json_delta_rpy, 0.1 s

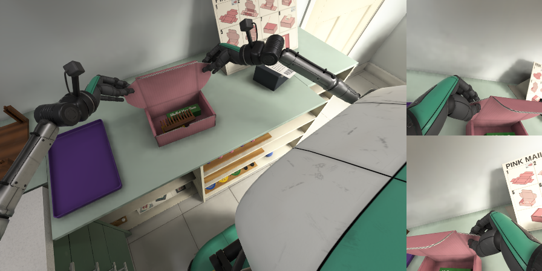R 622 -139 1059, 26 78 -57, 95 -32 -1, 0, tips 15 38 124, 21 51 124, 4 52 125, -13 55 122, -28 51 109. L 647 119 1068, 9 -82 -57, -99 -10 -1, 0, tips 15 -37 124, 21 -52 125, 4 -51 126, -12 -52 122, -28 -50 110. Base. Camera 144 133 1464, 49 -26 -83, -50 -86 -3

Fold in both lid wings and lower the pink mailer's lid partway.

{"right": {"middle": {"middle_x": -0.7, "middle_y": -0.6, "middle_z": -1.1}}, "left": {"thumb": {"thumb_x": -0.9, "thumb_y": 0.7, "thumb_z": -0.4}}}
